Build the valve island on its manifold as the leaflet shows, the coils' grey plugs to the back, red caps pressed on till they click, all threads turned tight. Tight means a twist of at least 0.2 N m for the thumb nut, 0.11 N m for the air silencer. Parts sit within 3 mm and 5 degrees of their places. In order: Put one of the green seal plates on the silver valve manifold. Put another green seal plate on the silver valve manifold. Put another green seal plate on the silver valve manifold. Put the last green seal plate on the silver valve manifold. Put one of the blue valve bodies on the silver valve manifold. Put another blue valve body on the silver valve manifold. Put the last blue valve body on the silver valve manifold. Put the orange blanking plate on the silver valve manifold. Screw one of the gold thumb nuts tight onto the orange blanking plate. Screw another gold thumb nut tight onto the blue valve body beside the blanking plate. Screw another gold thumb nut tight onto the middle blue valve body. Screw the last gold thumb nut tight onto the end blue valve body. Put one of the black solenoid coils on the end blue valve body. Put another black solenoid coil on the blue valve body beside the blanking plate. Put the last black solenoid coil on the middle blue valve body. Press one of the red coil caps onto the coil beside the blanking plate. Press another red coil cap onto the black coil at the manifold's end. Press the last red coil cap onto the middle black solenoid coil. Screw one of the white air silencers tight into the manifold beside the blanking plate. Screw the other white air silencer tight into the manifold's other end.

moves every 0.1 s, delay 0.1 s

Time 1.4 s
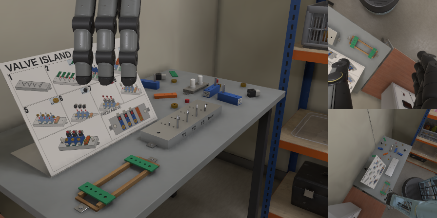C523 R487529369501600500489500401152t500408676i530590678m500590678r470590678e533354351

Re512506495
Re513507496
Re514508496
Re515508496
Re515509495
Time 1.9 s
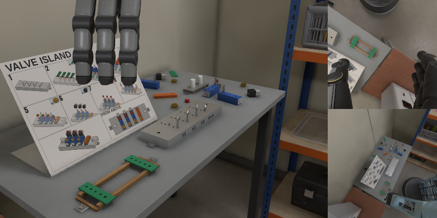C523 R487528369500600500489500401152t500408676i530590678m500590678r470590678e540358349

Re515509496
Re515509497
R501500500e515510497
Re516510497
Re516511498
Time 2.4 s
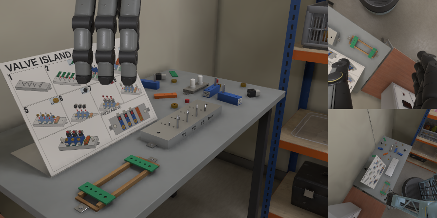C523 R487528369500600500489500401152t500408676i530590678m500590678r470590678e548362348

Re516511498
Re515511499
Re515511499
R500500500e515512499
Re516512500
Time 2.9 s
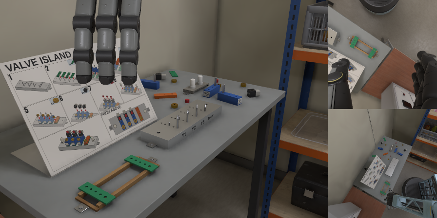C523 R488528369500600500489500401152t500408676i530590678m500590678r470590678e556368348

Re515513501
Re515513501
Re515513501
Re515513501
Re515514502
